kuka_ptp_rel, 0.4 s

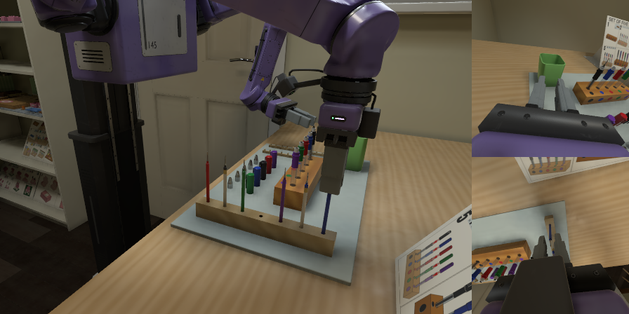R joints 106 36 55 72 -45 -84 55, 607 -272 135, 0 0 -100, -4 -100 0, 19. L joints 114 7 6 127 -52 106 134, 494 165 109, 93 -29 -21, -30 -95 0, 23. Torso joints 756. Base. Camera 630 -701 333, -36 86 -37, 92 39 2

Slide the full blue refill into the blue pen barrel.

R: PTP_REL {A1 -0.75, A2 -0.35, A3 -0.46, A4 -0.38, A5 -0.43, A6 1.24, A7 -0.56}
